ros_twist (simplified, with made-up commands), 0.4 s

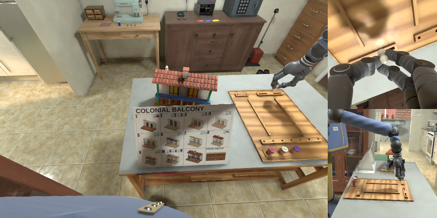R 1024 -355 904, 15 16 -98, -2 99 16, 0, tips 0 -12 175, 15 14 178, -15 0 174. Base. Camera 130 23 1480, 60 25 -76, 38 -93 -1

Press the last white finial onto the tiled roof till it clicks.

twist: {linear: {x: -0.087, y: 0.187, z: 0.116}, angular: {x: 0.00, y: 0.00, z: 0.00}}
gripper: {position: 0.000}
thumb: {thumb_x: 0.000, thumb_y: 0.003, thumb_z: -0.003}
index: {index_x: 0.000, index_y: -0.003, index_z: -0.003}
middle: {middle_x: 0.000, middle_y: -0.004, middle_z: 0.000}
cmd_vel: {linear: {x: 0.000, y: 0.000}, angular: {z: 0.000}}
